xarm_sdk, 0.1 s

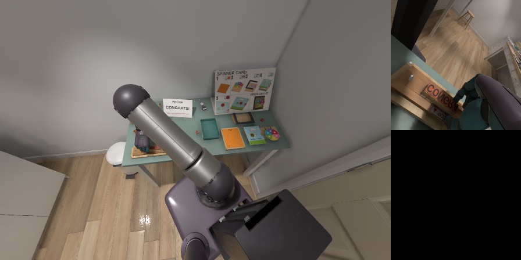R 471 158 41, 3 9 -100, -91 42 1, 15, tips 15 25 124, 15 68 125, 7 43 72, -10 41 65, -22 40 58. Base. Head -32 56. Camera 3 117 794, 47 -30 -83, -53 -85 0
arm.set_servo_cartesian([470.7, 158.4, 41.4, 179.7, 5.3, -114.8])
arm.set_gripper_position(133)
arm.move_thumb(14.8, 25.2, 124.5)
arm.move_index(15.1, 67.8, 125.2)
arm.move_middle(6.7, 42.6, 72.2)
arm.move_ring(-10.2, 40.7, 64.6)
arm.move_little(-21.9, 39.7, 58.3)
base.move(0.0, 0.0, 0.0)
head.move(-32.2, 55.9)

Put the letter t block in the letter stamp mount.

arm.set_servo_cartesian([471.9, 158.6, 61.5, 179.7, 5.3, -115.5])
arm.set_gripper_position(134)
arm.move_thumb(15.0, 24.9, 124.5)
arm.move_index(15.1, 67.4, 125.2)
arm.move_middle(6.2, 42.9, 73.2)
arm.move_ring(-10.2, 40.7, 64.8)
arm.move_little(-20.9, 39.7, 59.2)
